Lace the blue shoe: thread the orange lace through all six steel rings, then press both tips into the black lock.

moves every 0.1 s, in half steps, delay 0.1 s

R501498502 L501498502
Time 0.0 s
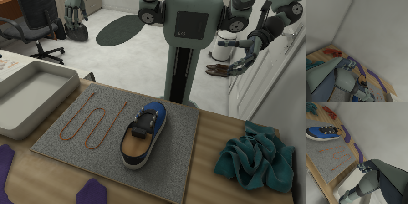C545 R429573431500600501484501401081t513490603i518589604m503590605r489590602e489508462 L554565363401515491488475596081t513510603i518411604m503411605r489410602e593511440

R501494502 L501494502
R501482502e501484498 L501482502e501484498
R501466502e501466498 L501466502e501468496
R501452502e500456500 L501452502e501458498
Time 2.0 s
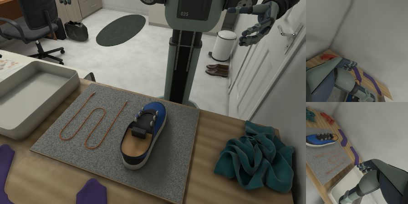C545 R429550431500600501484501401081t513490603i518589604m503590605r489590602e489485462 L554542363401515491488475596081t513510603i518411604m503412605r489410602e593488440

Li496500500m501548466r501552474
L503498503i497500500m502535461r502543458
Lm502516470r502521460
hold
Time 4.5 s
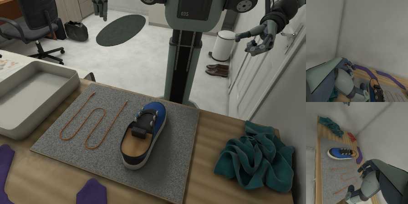C545 R459565419498600498532499405025t513512591i513564592m505536563r492534556e499486460 L562560364411544488487501599026t513488591i513434592m505464562r492466555e592491434

R583542466499460502500t501509500i501495500e513510483 L523546506482502475500t501491500
R583542466499460502500i501496500e508508484 L521546506482502475500i501505500
R585542468498462501500t500504500i500498500e505508483 L521546506480502472500t501496500i501504500
R583544468498462501500t500498499i501493498m500500499r500500499e509514473 L521546507480502472500t500503499i501506498
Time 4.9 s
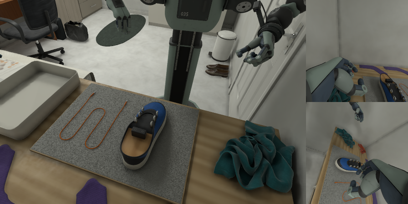C545 R475574413497600497555499417011t514523591i515555592m505536563r492534556e502487457 L566569365419557483490515598012t514478591i514443592m505464562r492466555e593495429

R583542468498462501500t500494500i500499500r500500499e505516472 L521546507482502475500t500506500i500501500
R583542466498460501500t500499500r500501500e506518469 L521546506482502475500t500502500i500501500
R583542466498460501500t500503499i500499500r500500501e499518471 L521548506482502473500t500497501
R583544468498462501500t501514495i502489494m500500498r500500499e488516474 L519548507482502473500t500496500
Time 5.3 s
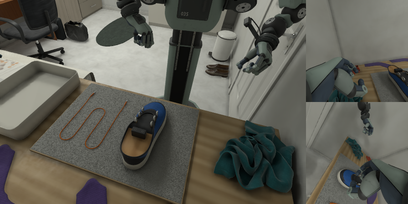C545 R495585404497600495579499439011t514521591i515552591m505536562r492534555e504490451 L572581366434570475497532595012t514480590i515447591m505464562r492466555e595499423

R581542467498462501500t501501500i500501500m500500501r500499500e487518470 L519548507482502473500t500496498i500504498e535530468
R581542467497462503500t500499501e491524463 L519548507482502473500t501487494i502513493m500500498r500500498e556532467
R583542468497462503500t500496502r500500501e490530460 L521548507482502473500t500499500i500499500m500500501r500499500e562538467
R583542468498462501500e491536456 L521548507482502475500m500500501r500500501e564546469
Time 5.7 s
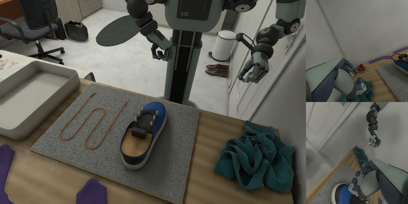C545 R513595397497600493594500465004t515527590i515550590m506536562r492533555e503495445 L576592366448579466506543590004t515473589i515451590m505464562r492466555e602506416

R557528478498472499500e494530467 L515532506486502482500r500500501e545538479
R522510493e498514485 L505512503e517516492
Re497502495 L498498506499500498500e501502498
R497498505 L497496505e496500499
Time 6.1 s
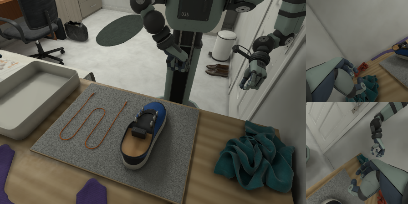C545 R526601392498600492599500484006t515526590i515553591m505536563r492534556e502500439 L580599366458581459514550586007t514474590i515447591m505464563r492466556e612513412

hold
R499500502
B502495497
B508483490
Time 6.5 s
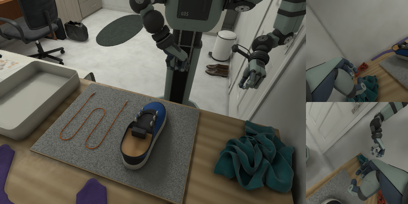C545 R526601392499600491599500484007t515526590i515553591m505536563r492534556e502500439 L579599367458581459513550586007t514475590i515446591m505464563r492466556e612513412

B514469481
B519457473
B521450469
L493498502499500498500 B521449469
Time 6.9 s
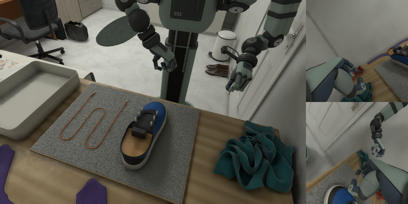C545 R509601391498600491598500479007t515526590i515553591m505536563r492534556e486500438 L561599363456581461518550585007t514475590i515446591m505464563r492466556e594512406

B519454472
B515464478
B510478486
hold
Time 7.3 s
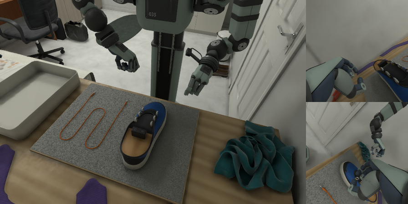C545 R476601390498600492596499471007t515526590i515553591m505536563r492534556e461500439 L527599358454582465526550583007t514475590i515446591m505464563r492466556e566513398

hold
hold
hold
R491500502500500500500
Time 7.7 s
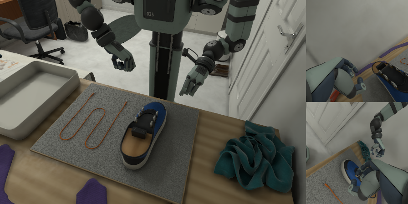C545 R476601390497600491595500470007t515526590i515553591m505536563r492534556e458500440 L526599357453581465526550583007t514475590i515446591m505464563r492466556e564513397

hold
hold
hold
hold
